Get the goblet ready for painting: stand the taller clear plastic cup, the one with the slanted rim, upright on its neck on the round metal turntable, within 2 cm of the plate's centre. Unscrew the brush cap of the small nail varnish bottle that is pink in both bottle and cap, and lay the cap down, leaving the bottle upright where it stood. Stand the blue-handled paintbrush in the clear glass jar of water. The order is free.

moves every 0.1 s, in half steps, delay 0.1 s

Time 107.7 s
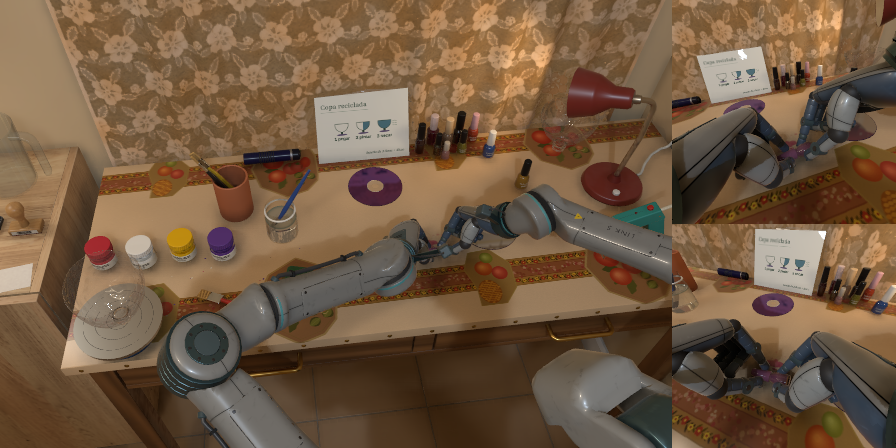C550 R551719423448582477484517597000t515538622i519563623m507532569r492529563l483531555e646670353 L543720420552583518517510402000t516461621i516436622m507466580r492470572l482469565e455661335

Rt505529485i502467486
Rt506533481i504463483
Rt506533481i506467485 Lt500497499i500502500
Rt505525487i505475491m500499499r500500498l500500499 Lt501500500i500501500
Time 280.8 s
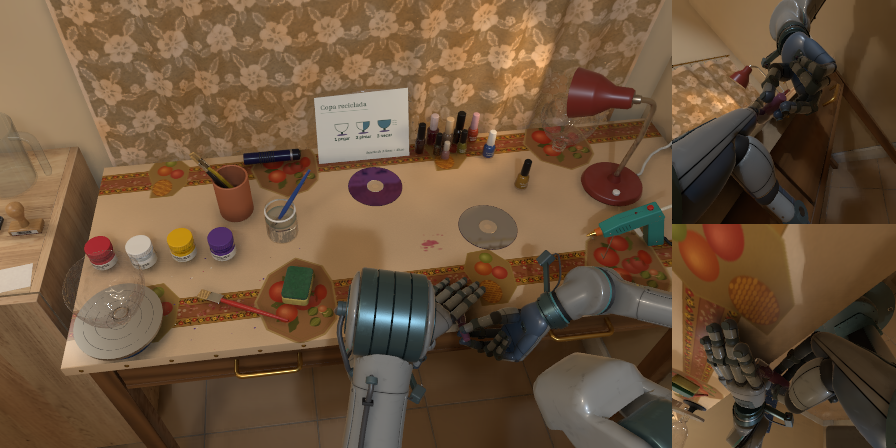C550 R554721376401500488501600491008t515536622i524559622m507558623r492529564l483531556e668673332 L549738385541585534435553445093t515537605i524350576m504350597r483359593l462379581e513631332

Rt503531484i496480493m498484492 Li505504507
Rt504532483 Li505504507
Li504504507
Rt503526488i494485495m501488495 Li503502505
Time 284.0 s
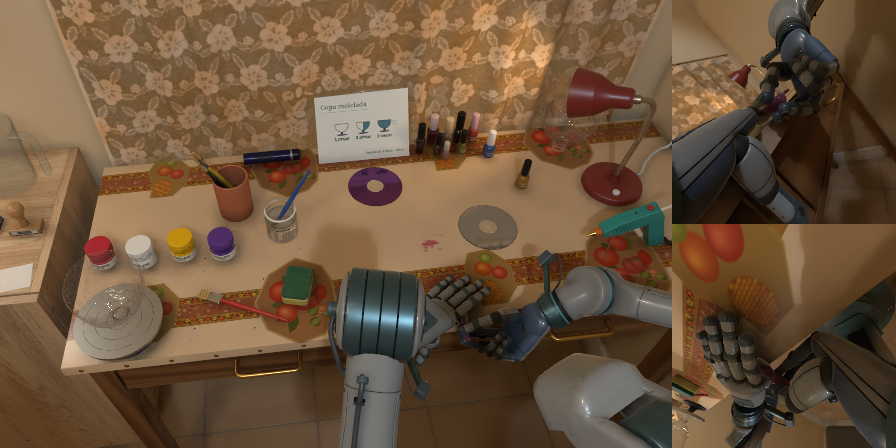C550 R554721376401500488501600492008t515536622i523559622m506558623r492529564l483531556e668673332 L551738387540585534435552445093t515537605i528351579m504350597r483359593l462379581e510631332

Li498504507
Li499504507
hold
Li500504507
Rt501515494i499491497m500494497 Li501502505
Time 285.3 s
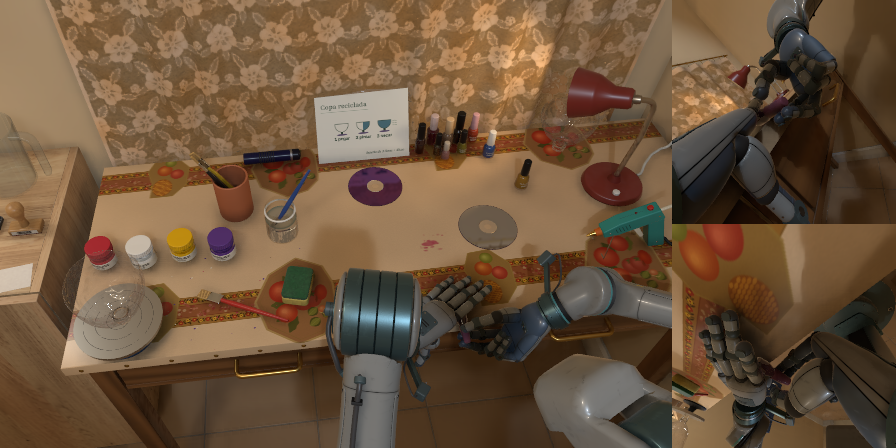C550 R554721376401500488501600492020t514530622i523565623m507565623r492529564l483531556e668673332 L551738386540585534434552446093t515537605i528348571m504350597r483359593l462379581e509631332

R502502506 L499538503
R504502505m500498499 Li499503507
Rm500497499 Li501503507
R502504506i500498500 Li502503507
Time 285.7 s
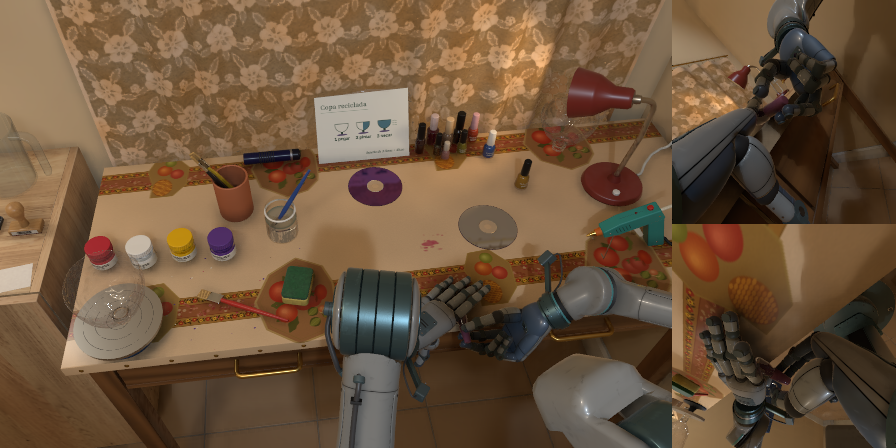C550 R555720376401500488501600492020t514530622i523566623m506565623r492529564l483531556e668673332 L551738386540585534434552446093t515537605i527348570m504350597r483359593l462379581e509631333

Li503503507
Ri500497500m500496499
Rt501506500i501501500m500498499r499503514l499501515 Li500503507
Rm500499500 Li497503507
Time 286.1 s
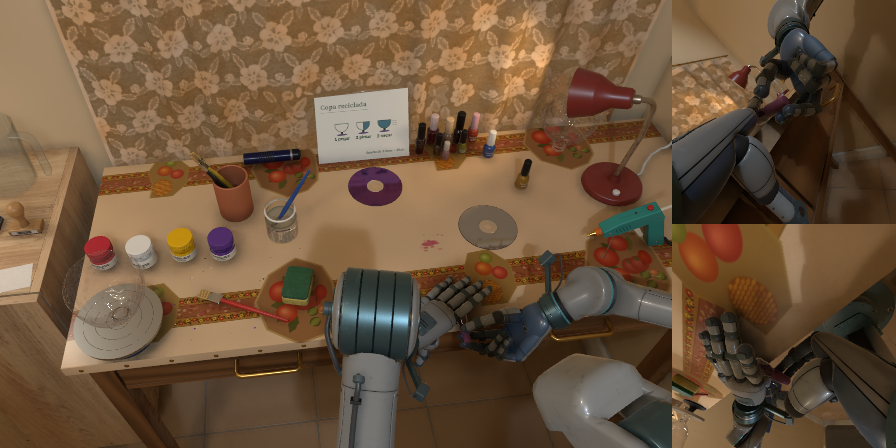C550 R555721376401500488501600492020t514530622i523565623m506565623r492529565l483531556e668673332 L551738386540585534435553446093t515537605i531348570m504350597r483359593l462379581e509632333

Rt500506500 Li495503507
Rt500504500m500499500 Li494503507
Rt500504500 Li495502505
Rt500504500 Li497501503
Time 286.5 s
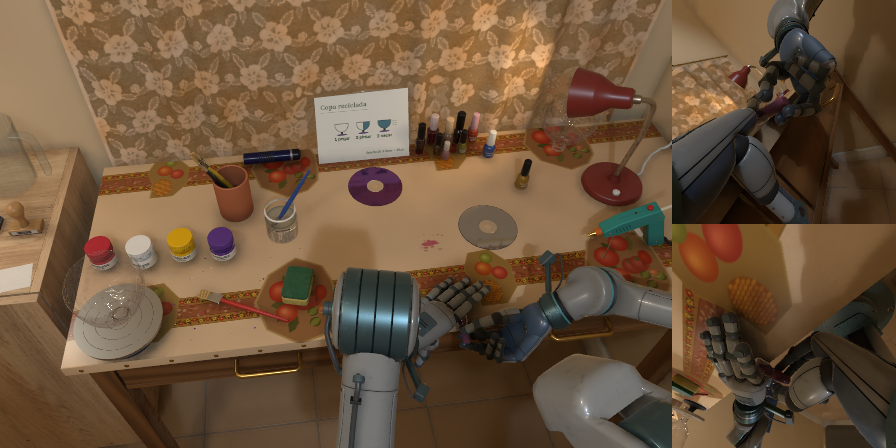C550 R555721376401500488501600492014t515537622i524567623m506567624r491532579l482532570e668673332 L551739386540585534434553446093t515537605i526348570m504350597r483359593l462379581e509632333

Rt500504500m500498499 Li500501503
Rt500504500 Li504501503
Rt500500499m500496499 Li505501504
Rt501507496i499495499m499492497r500499498l501500499 Li505501504
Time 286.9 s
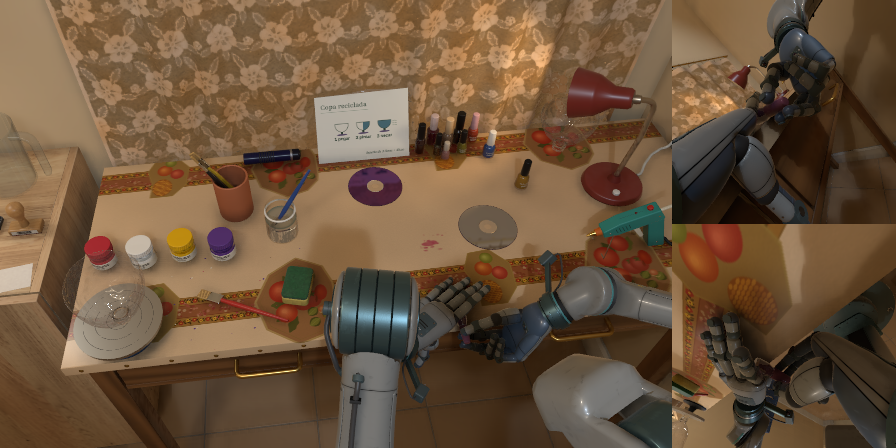C550 R555721376401500488501600492012t515541623i524567623m507568624r491532579l482532570e668673332 L551739386540585534434553446093t515537605i529346566m504350597r483359593l462379581e509632333

Rt502515492i498491498m499488495r500499496l501499497 Li504502505
Rt503519491i498489498m499486495l502499496 Li500502508
Rr500499496l502499496 Li496502508
Rr500499496l502500496 Li494502507
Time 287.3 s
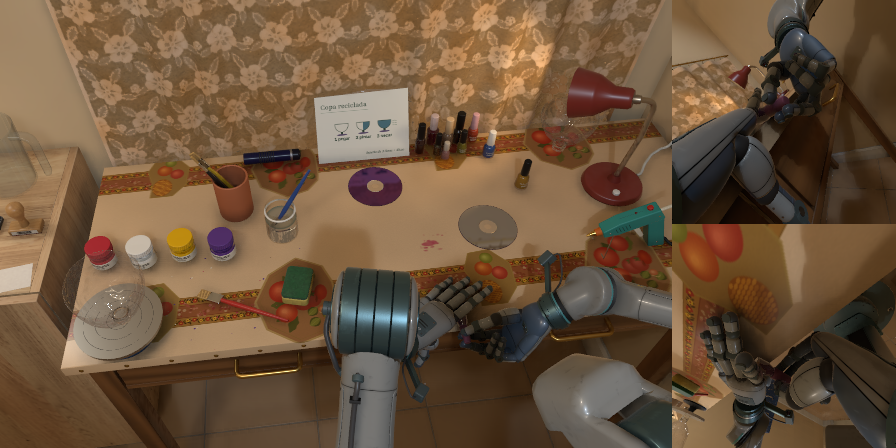C550 R555721376401500488501600492008t515542621i523565623m506566623r491531575l483531567e668673332 L551739386540585534435553446093t515537605i533345562m504350597r483359593l462379581e509632333

Rr500499496l501499496 Li494502507
Rr500499496l501499496 Li494502507
Rr500499496l500500497 Li496502507
Rr500499496l500500498 L501532504i499502508
Rr500499496l500500498 L504522505495500504500i503502508
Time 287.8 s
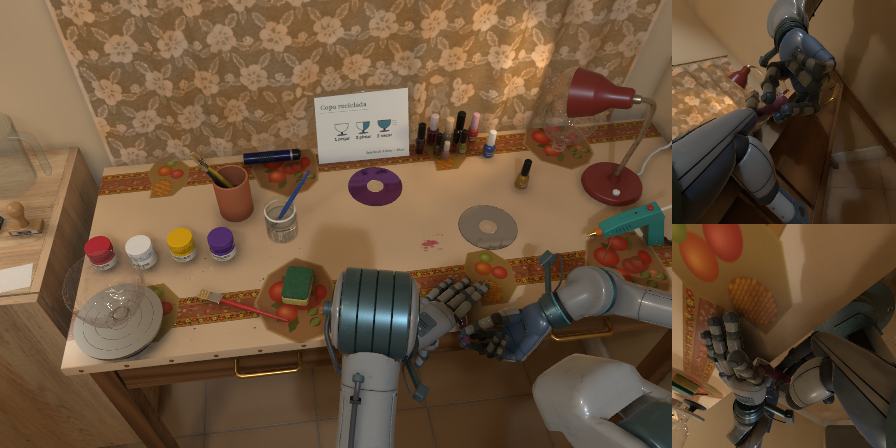C550 R555721376401500488501600492008t515542621i523565623m506565623r492529571l484530561e668673332 L551739386540585534434553446093t515537605i526345562m504350597r483359593l462379581e509632333

Rr500499496l500501498 L504510505499500503500i505503508
R502500506 L504502507500500500500i505503508
R501498504t503516493i499493498m500490496r500500496l500501499 L506494506501500497500i504503508
R500496500t503514494i500494498m500491496 L506488504502500495500i501503507
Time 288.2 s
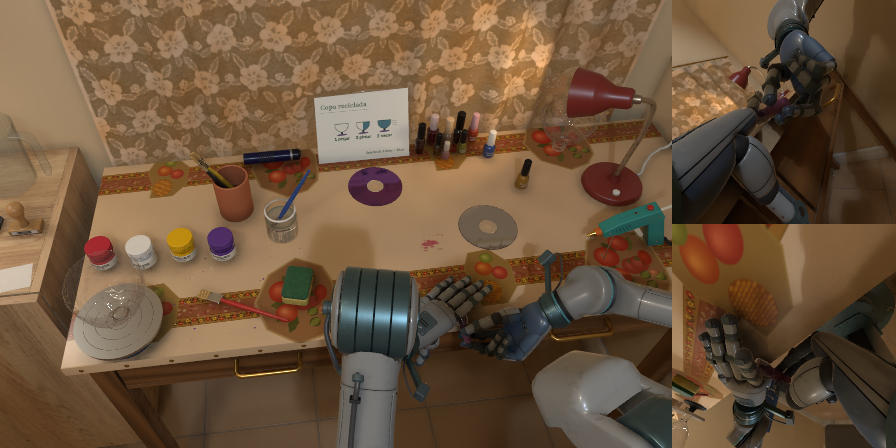C550 R555721376401500488501600491008t514542621i523565623m506565623r492528567l483531558e668674331 L552738387541585534435553446093t515537605i531347568m504350597r483359593l462379581e509631332

R499494498t502512495m500492497r500500497 L506486504503500497500i498503507
R499496496t501512495l501500500 L505490502i496503507
R501500496i499494499 L503496501
Rr500501498 Li498503505
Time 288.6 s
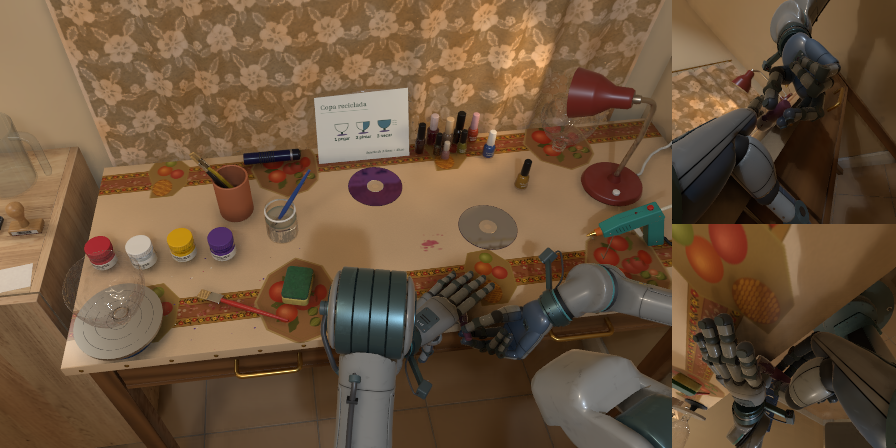C550 R555719376401500488501600491008t516541621i524565622m507564623r492528565l483531557e669673331 L553736387542583536436556447093t516537605i530351578m504350597r483359593l462379581e508631331

Li499504507
hold
Li499502504
L501500502500502500500i499503505
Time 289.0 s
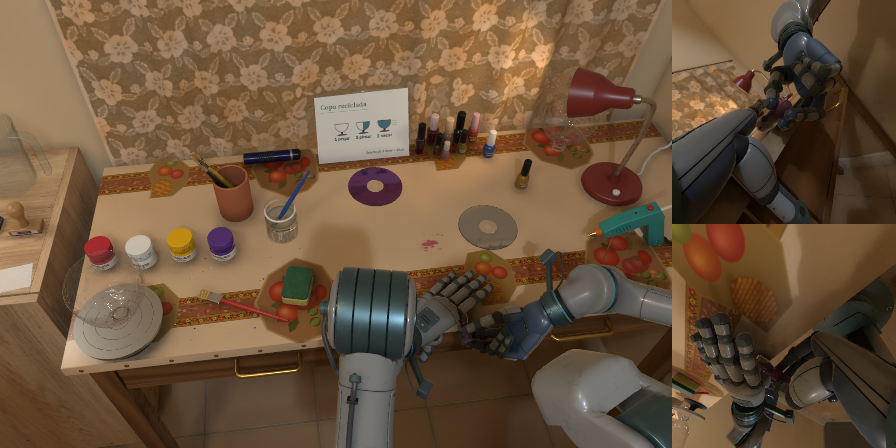C550 R555719376401500488501600491008t516541621i524566623m507564623r492529564l483531556e669673331 L553736388542583536436556447093t516537605i528355585m504350597r483359593l462379581e508631331

Li498504506
Li499505506
Li499505506
Rt499512495m499493498 Li499505506
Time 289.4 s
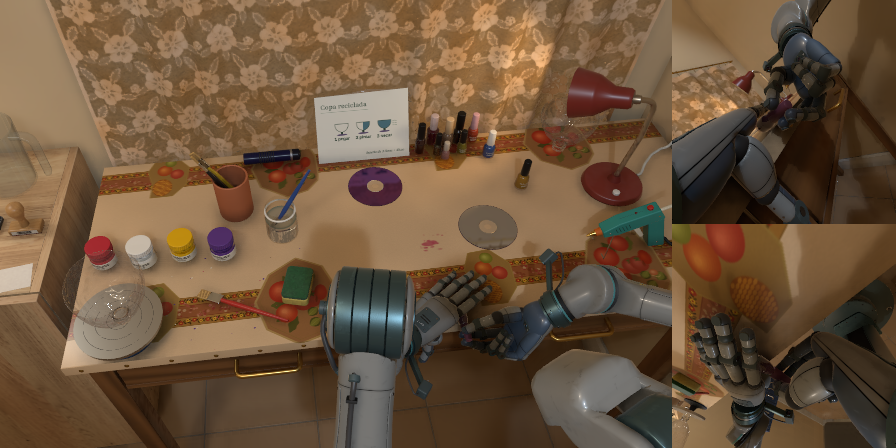C550 R555719376401500488501600491008t516541621i524566623m507564623r492529564l483531556e669673331 L553736388543583536436556447093t516537605i526359591m504350597r483359593l462379581e508631332

Li500502503
Li500504504
Li500503503
hold
